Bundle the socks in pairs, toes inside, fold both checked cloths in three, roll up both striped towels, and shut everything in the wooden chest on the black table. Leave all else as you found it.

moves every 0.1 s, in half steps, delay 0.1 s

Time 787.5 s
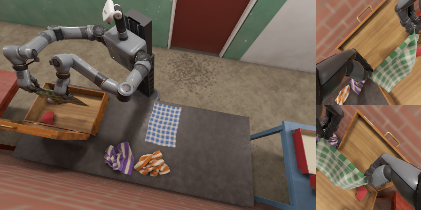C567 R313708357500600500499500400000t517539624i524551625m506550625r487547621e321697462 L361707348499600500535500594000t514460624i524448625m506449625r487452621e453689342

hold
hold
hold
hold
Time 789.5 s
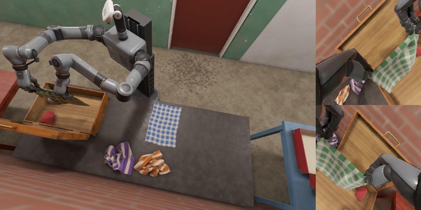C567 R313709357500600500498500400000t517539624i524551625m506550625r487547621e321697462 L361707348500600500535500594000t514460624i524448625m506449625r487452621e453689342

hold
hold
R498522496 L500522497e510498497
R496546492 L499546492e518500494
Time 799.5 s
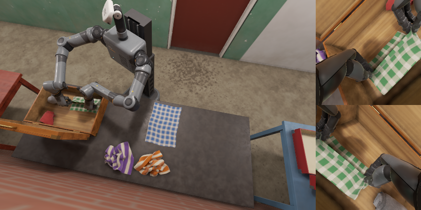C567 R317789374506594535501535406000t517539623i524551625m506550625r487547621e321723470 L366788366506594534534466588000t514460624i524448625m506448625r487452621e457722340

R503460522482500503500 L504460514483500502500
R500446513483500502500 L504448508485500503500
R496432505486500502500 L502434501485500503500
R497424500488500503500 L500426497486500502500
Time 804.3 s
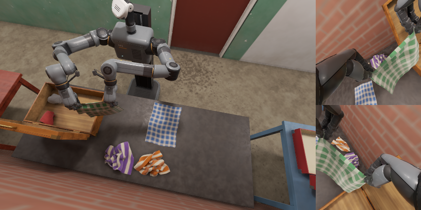C567 R382708329500600500528500404000t517540623i524551625m506550625r487547621e340697427 L431707335500600500506500600000t514459624i524448625m506449625r487452621e520684375

L500500497
hold
hold
R502500501 L502500501 B500500500
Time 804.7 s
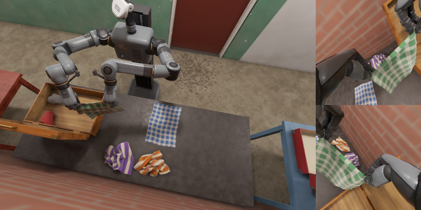C567 R382708329500600500528500404000t517540623i524551625m506550625r487547621e340697427 L431707335500600500506500600000t514459624i524448625m506449625r487452621e520684375

hold
hold
hold
hold
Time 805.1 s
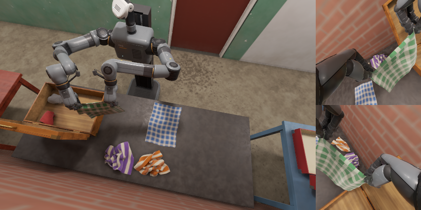C567 R382708329500600500528500404000t517540623i524551625m506550625r487547621e340697427 L431707335500600500506500600000t514459624i524448625m506449625r487452621e520684375

hold
hold
hold
hold
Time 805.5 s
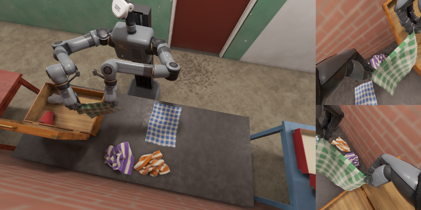C567 R382708329500600500528500404000t517540623i524551625m506550625r487547621e340697427 L431707335500600500506500600000t514459624i524448625m506449625r487452621e520684375

hold
hold
hold
hold
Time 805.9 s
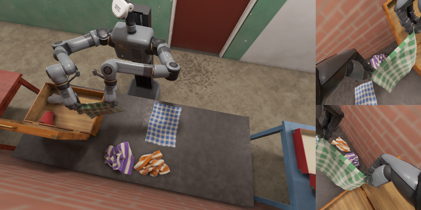C567 R382708329500600500528500404000t517540623i524551625m506550625r487547621e340697427 L431707335500600500506500600000t514459624i524448625m506449625r487452621e520684375

hold
hold
hold
hold
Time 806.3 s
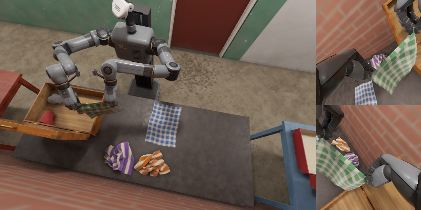C567 R382708329500600500528500404000t517540623i524551625m506550625r487547621e340697427 L431707335500600500506500600000t514459624i524448625m506449625r487452621e520684375

hold
hold
R511506486500504500500 L513506474500504500500
R522514469500510500500 L524514450500510500500
R531518461500512500500 L533518436500512500500
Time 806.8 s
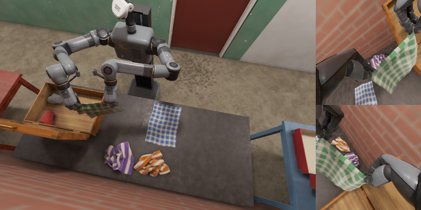C567 R383709328500600500526500403000t517540623i524551625m506550625r487547621e342698424 L432708332500600499508501600000t514459624i524448625m506449625r487452621e522685375

R532518459500512500500 L534518435502512501500
R530518462500512500500 L530518440500512500500
R527516466499512502500 L528516443499512502500
R527516466499512502500 L529516441499514502500
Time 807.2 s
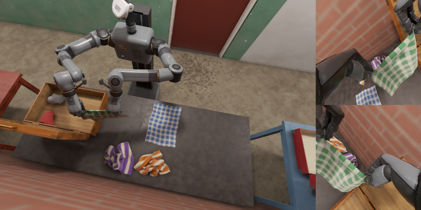C567 R390713319500600501517501401000t517540623i524551625m506550625r487547621e348698417 L439712319501600500517500599000t514459624i524448625m506449625r487452621e526689375

R530516462498512499500 L531516438500514500500
R531516461498512499500 L531518438500512500500
R529516464500512500500 L530518440499512502500e507508501
R527518466500512500500 L530518440499512502500
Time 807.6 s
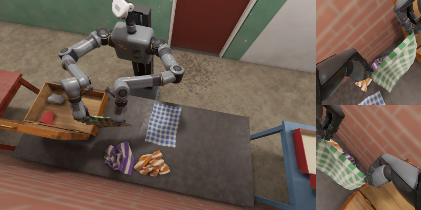C567 R396717311500600500508500400000t517539623i524551625m506550625r487547621e356699410 L445715307500600500527499596000t514459624i524449625m506449625r487452621e528692375

R529516464499512502500 L530514440499512502500
R529516464499512502500 L530516440500512500500
R526520464500510500500 L529520444500512500500
R515532478500506500500 L519532464
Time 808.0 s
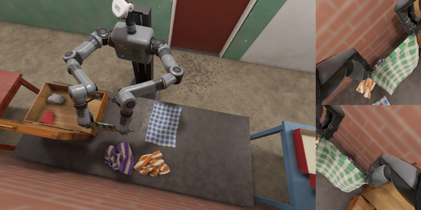C567 R402720303500600500499500400000t517539623i524551625m506550625r487547621e365699404 L451719294500600501535499594000t514459624i524449625m506448625r487452621e526694374

R503546492 L508544486497502500500
R496552502497502500500e486522504 L501550498
R495552503e485522506 L502552501
R496552502e489524504 L503552500
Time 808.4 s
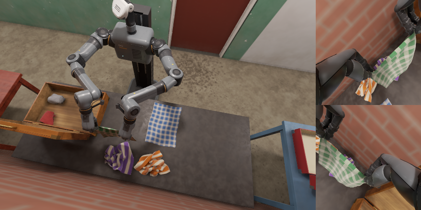C567 R404730301500600500497500400000t517539623i524551625m506550625r487547621e364704404 L452728291500600500537500593000t514459624i524449625m506448625r487452621e528699374

R497552500e490524503 L504554498e507514501
R499554502e491524505 L504556498e507506501
R498550503 L503548500e506516499
R497542508 L503542505e507522501
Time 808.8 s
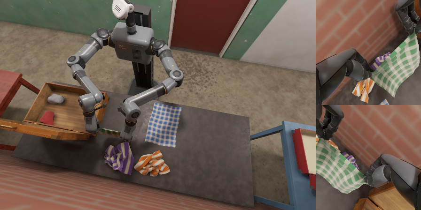C567 R404741301500600500497500400000t517539623i524551625m506550625r487547621e363709405 L452739291500600500537500593000t514459624i524449625m506448625r487452621e529702374

R498532512 L504534511
R500526516e485510509 L506526512
R501524518e483504512 L506524515
R501522524 L508522522
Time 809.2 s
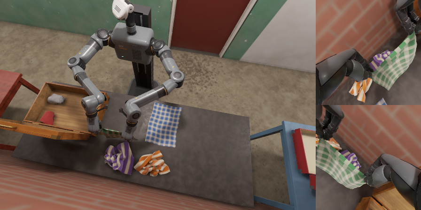C567 R405748303500600500497500400000t517539623i524551625m506550625r487547621e360711407 L452746293500600500537500593000t514459624i524449625m506448625r487452621e532704375

R502522530 L509522527
R502522532 L509520530
R501522534 L509520530
R503520535 L509520530
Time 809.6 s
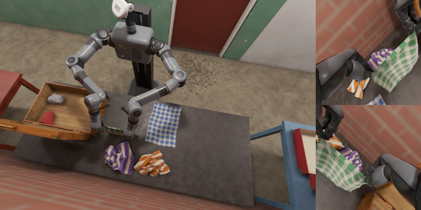C567 R406752309500600499497499400000t517539623i524551625m506550625r487547621e356714410 L454751299500600500537500593000t514459624i524449625m506448625r487452621e537706377

R504520534 L511520532
R504520534 L511520532
R502520532 L510520529
R499512520 L506512518
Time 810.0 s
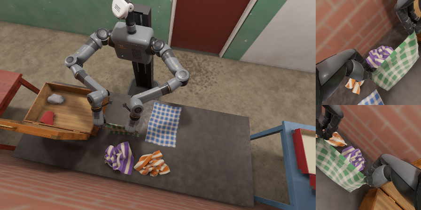C567 R407757316500600499497499400000t517539623i524551625m506550625r487547621e352717413 L455755306500600500537500593000t514459624i524449625m506448625r487452621e542707380

hold
R496500502
hold
hold
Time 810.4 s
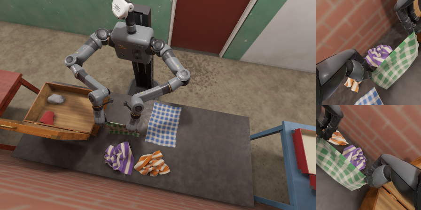C567 R407758317500600500497500400000t517539623i524551625m506550625r487547621e352717414 L456756308500600500537500593000t514459624i524449625m506448625r487452621e542707380

hold
R499506514 L506508512
R500516528 L509518525
R503526535497500500500 L509526533497500500500
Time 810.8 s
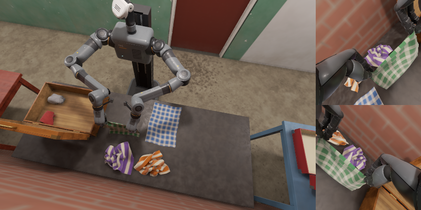C567 R408759319500600500497500400000t517539623i524551625m506550625r487547621e350718415 L456758310500600500537500593000t514459624i524449625m506448625r487452621e544708381

R503530535496500502500 L509528533496500502500
R503532535496500502500 L511532532494500501500
R504532534494500501500 L511534532494500501500
R504534534494500501500e484512520 L511534532494500501500
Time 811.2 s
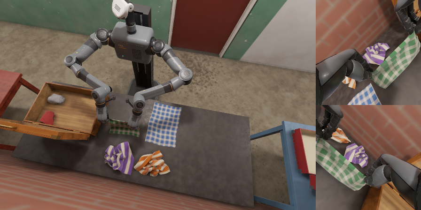C567 R409765326499600497497497400000t517539623i524551625m506550625r487547621e347722419 L457764317499600496537504593000t514459624i524449625m506448625r487452621e548711384

R504532534496500502500 L509532530494500501500
R503532535496502502500 L509532530494500501500
R503534535496502502500 L511534532494500501500
R502534532494500501500 L511534532494500501500
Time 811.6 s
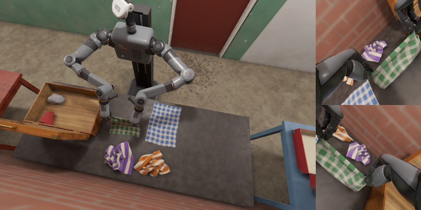C567 R411772333499600493497493400000t517539623i524551625m506550625r487547621e344726423 L459771323498600492537508593000t514459624i524449625m506448625r487452621e552714388

R502532532494500501500 L509534533494500501500
R503532535496500502500 L509534533
R503532535495500503500 L511534532496500502500
R503534535495500503500 L509534530494502501500
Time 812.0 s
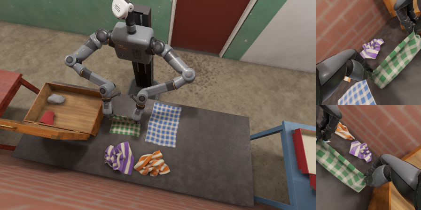C567 R412779340498599489497488401000t517539623i524551625m506550625r487547621e343730427 L460778330498599489537511592000t514459624i524449625m506448625r487452621e555718391

R502534532496500502500 L509532530494500501500
R502534532494500501500 L511534532494500501500
R503534535494502501500 L511534532494500501500
R503532535496502502500e494516521 L511534532494500501500
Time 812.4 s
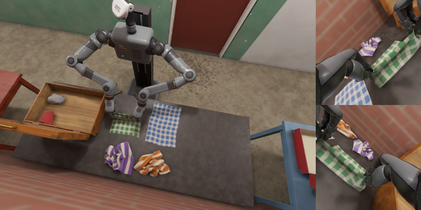C567 R414786346497599484497484401000t517539623i524551625m506550625r487547621e342736432 L461785337497599485537515592000t514459624i524448625m506449625r487452621e558722394

R504532534496500502500e495514519 L511534532494500501500
R502534532495500503500e495518522 L511534532494500501500
R501534534493500502500e497522523 L511534532494500501500
R500528528492500501500 L509528527492500501500
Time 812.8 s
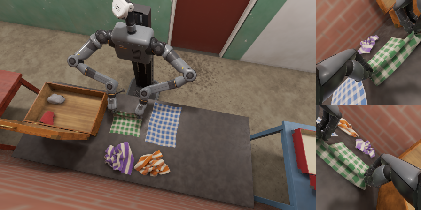C567 R415793353496598480498480402000t517539623i524551625m506550625r487547621e341739436 L463791344496598481536519591000t514459624i524448625m506449625r487452621e560726398

R499522524490502503500 L508522522489500501500e507514513
R498518522489502504500 L508520519488500503500
R501518521488500503500 L508520519488500503500
R501520521488500503500 L508520519487500500500
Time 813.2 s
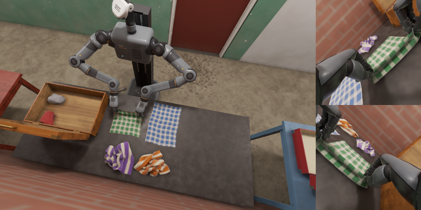C567 R416797358495596473498473404000t517539623i524551625m506550625r487547621e341744440 L464796348494596473536527589000t514459624i524448625m506449625r487452621e561730401

R498518522488502503500 L508520519487500500500
R498518522489502504500 L508520519488500503500
R501518521489500504500 L508520519488500503500
R499518520486500504500 L508520519488500503500
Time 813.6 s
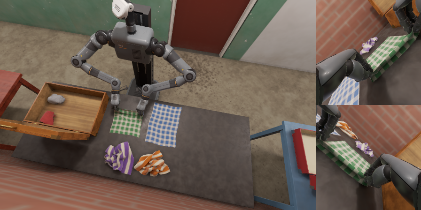C567 R417801362493593464498464407000t517539623i524551625m506550625r487547621e342748443 L465799352492593464535536586000t514459624i524448625m506449625r487452621e562735404

R498520522488500503500 L508520519488500503500
R500518523488500503500 L508520519487500500500
R499516520489502504500 L508518519489500501500
R498512512493502502500 L507512511492500501500
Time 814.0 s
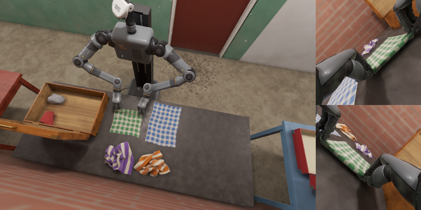C567 R418804366491589456499455411000t517539623i524551625m506550625r487547621e343751447 L465803356491589456535544583000t514459624i524448625m506449625r487452621e562739408

hold
hold
hold
R495500503503500500500t505535481i498478489m500491494r500503500 L503502500504500498500t508463480i498522489m500510494r500497501
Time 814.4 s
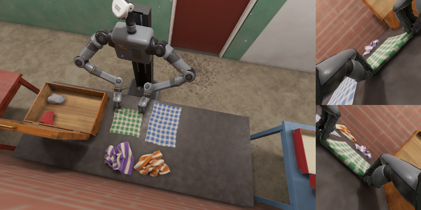C567 R418805367491588454499454411000t517539623i524551625m506550625r487547621e343752447 L466804357490588454535547581000t514459624i524448625m506449625r487452621e562739408

R495498503506500499500t502514493i500497497m500506498r499512501 L504500501507500498500t504486493i500504497m500496498r499491501
R495496503507500501500t500487500i502520501m500522500r498523502e494488495 L504498501t503515500i502482500m500484500r498475501
R496496502507500501500t500476500i502526499m500527500r498523500 L504498501504500498500t502527500i502475499m500479500r498473500
R498496503506500499500t500470501i502526499m500523501 L503498502507500498500t502530501i502475499m500481500
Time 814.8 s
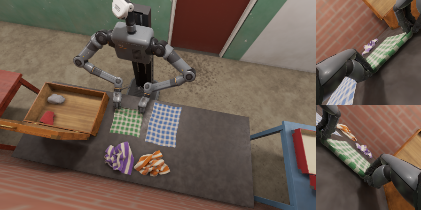C567 R417805368491590457499457410007t517538622i525560625m506562624r486563623e342750446 L466804358491590457535544583006t516463623i525441625m506439624r486437622e563738408

R502496504506500499500t500482501i501513499m500511500r499509498 L500496503507500498500t500518500i501486499m500486500r499490499
R502496504506500499500t500494500i500503500m500503500r499507499 L499496502506500499500t500505500m500493500
R500496503507500498500 L500498503506500499500t500501500
R500496503507500498500 L500498503507500498500t500499500i500501501
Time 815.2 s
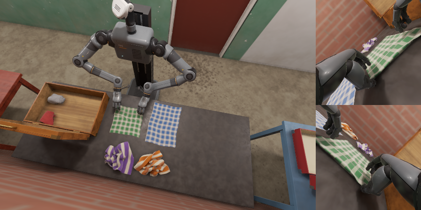C567 R418804368492592461499461408048t517514623i526579625m506579624r485577621e342750446 L466803358492592461535539585047t517486624i526421624m506422625r485422621e563737408

R500498503506500499500 L500496503507500498500
R500498503506500499500 L500496503506500499500
R500496503507500498500 L500496503506500499500
R502492504510500497500 L500494503508500499500
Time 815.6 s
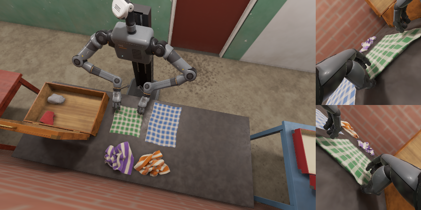C567 R418804369493594465498465406047t517515623i526578625m506578624r485578621e341749446 L466803359493594465536535587046t517485624i526422625m506422625r485422621e563735407

R501488506511500499500 L501488506512500497500e500480490
R501486506511500499500 L502486507512500497500e500478490
R501488506512500497500 L502486507512500497500
R502488507512500497500 L501486506512500497500
